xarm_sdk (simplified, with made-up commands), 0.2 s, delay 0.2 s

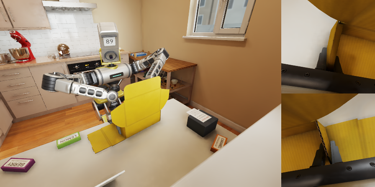R 473 -188 798, 32 -2 -95, -6 -100 0, 14. L 477 56 802, 32 -1 -95, -5 -100 0, 9. Base. Camera 977 -420 1309, -71 53 -45, 61 79 -3
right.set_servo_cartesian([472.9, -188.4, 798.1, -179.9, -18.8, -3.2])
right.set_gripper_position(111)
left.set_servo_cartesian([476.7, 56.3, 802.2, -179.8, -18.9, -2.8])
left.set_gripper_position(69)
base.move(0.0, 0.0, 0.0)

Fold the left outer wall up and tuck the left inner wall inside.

right.set_servo_cartesian([455.0, -190.8, 844.0, -179.2, -19.4, -2.0])
left.set_servo_cartesian([477.9, 56.4, 800.2, -179.8, -19.6, -3.2])
left.set_gripper_position(0)
